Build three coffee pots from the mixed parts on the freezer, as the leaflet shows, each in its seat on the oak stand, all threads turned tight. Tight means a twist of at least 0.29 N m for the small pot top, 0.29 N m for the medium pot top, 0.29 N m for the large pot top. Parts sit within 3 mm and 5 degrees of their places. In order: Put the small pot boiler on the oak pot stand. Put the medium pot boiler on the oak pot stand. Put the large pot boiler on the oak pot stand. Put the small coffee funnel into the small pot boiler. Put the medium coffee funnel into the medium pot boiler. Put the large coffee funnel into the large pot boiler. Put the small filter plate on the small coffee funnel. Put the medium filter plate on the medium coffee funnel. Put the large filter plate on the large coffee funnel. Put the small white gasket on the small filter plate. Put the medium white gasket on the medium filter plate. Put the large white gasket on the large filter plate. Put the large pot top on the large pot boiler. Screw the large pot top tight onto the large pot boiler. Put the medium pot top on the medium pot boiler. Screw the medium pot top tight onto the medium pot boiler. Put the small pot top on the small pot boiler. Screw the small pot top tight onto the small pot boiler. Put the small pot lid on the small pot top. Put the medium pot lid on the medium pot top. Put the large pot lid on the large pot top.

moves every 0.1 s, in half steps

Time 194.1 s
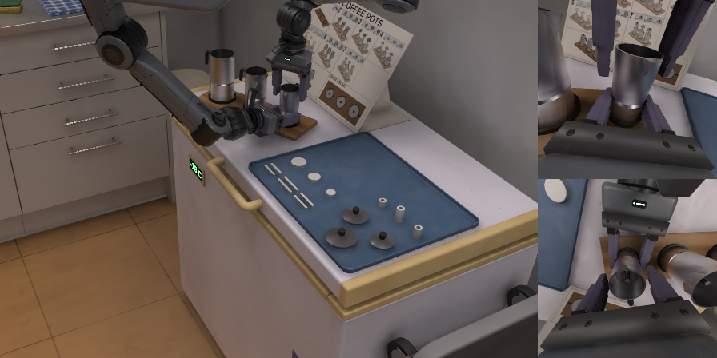C535 R521722656500600500410500545068e576631613 L523735657569522568570500429051e422667610

hold
R500494500500494500500
R500476500501482498500
R500462500501464498500e512462520
R500464500500438500500e516438534
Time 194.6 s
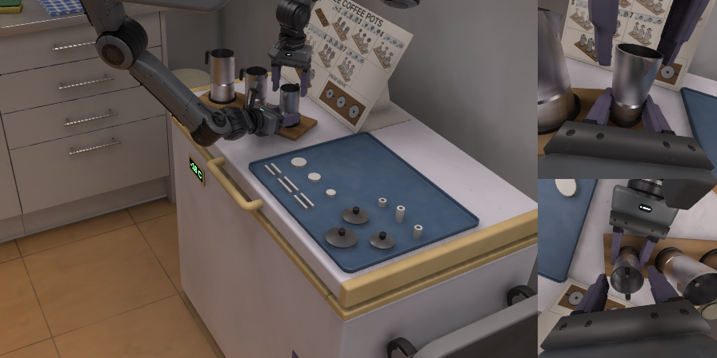C535 R521717655500600501405500530068e578627615 L523735657569522568570500429051e422667610

R500474500500416500500e513446529
R500488500500400500500e504470517
R500498500500390500500e501480511
R500500500500388500500
R500500500500386500500
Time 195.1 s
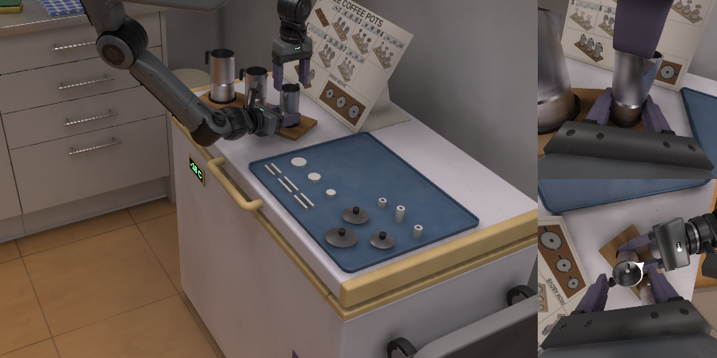C535 R521714656500600501420500439068e580617620 L523735657569522568570500429051e422667610

R498500499498386499500
R498500499500386500500e497478516
R500500500500386500500
R500500500500386500500
R500500500500388500500
